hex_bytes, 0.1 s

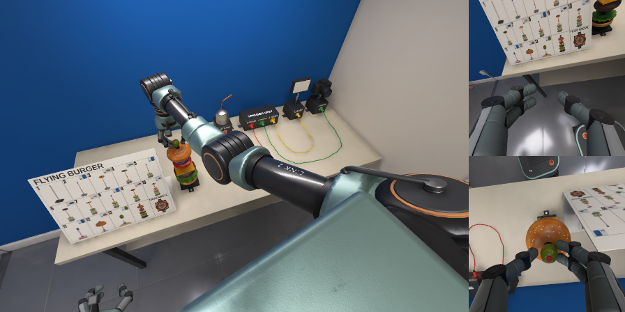R -220 556 501, 0 100 0, -97 0 -26, 27, tips 0 -22 146, 12 22 146, -12 22 147. L -341 654 37, -36 69 63, 93 27 24, 32, tips 0 25 146, 12 -24 147, -12 -24 147. Base. Head -30 52. Camera 1700, 0 79 61, 100 0 0

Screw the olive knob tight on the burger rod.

7F8803804801800579C94800800800800800800800800800800800800800800800BED800800800800800800800800800800800800800800
